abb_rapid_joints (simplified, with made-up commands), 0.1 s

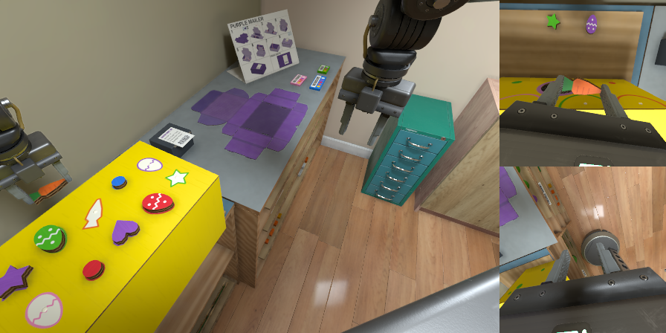R joints 141 48 -130 120 -75 28 28, 437 -364 349, 0 0 -100, -81 -59 0, 50. L joints 112 33 -112 99 -78 6 6, 574 288 260, 16 9 -98, 52 -85 1, 67. Torso joints 759. Base. Head -18 47. Camera 127 -24 674, 65 -21 -73, -31 -95 0
T_ROB_R: MoveAbsJ [141.5,47.7,-130.3,119.9,-75.2,28.5,27.9], v10, fine, tool0;
T_ROB_R: g_MoveTo 50.0;
T_ROB_L: MoveAbsJ [112.2,33.3,-112.1,99.0,-78.2,6.3,5.6], v10, fine, tool0;
T_ROB_L: g_MoveTo 67.4;
Set_torso [758.6];
Set_base [0.0,0.0,0.0];
Set_head [-18.1,46.8];

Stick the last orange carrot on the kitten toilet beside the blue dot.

T_ROB_L: MoveAbsJ [122.8,25.2,-118.4,106.8,-75.7,17.1,42.5], v500, fine, tool0;
T_ROB_L: g_MoveTo 62.5;
